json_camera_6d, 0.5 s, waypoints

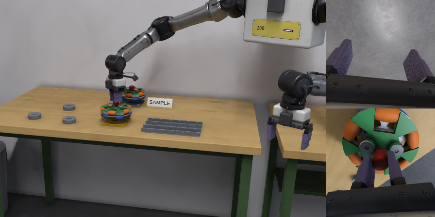R -225 -47 1839, -3 95 31, 63 26 -74, 27. L 374 93 1156, -2 95 31, 76 22 -61, 94. Base. Camera 645, 2 -95 -31
{"right": {"position": [-0.225, -0.047, 1.839], "rotation": [0.780, -0.172, 0.602, 0.626, 0.255, -0.737], "gripper": 0.027}, "left": {"position": [0.374, 0.093, 1.156], "rotation": [0.644, -0.221, 0.732, 0.765, 0.215, -0.607], "gripper": 0.094}, "base": [0.000, 0.000, 0.000]}

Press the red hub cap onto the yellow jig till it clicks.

{"right": {"position": [-0.226, -0.035, 1.842], "rotation": [0.778, -0.172, 0.604, 0.627, 0.250, -0.738], "gripper": 0.010}, "left": {"position": [0.374, 0.093, 1.156], "rotation": [0.644, -0.221, 0.733, 0.765, 0.215, -0.607], "gripper": 0.094}, "base": [0.000, 0.000, 0.000]}
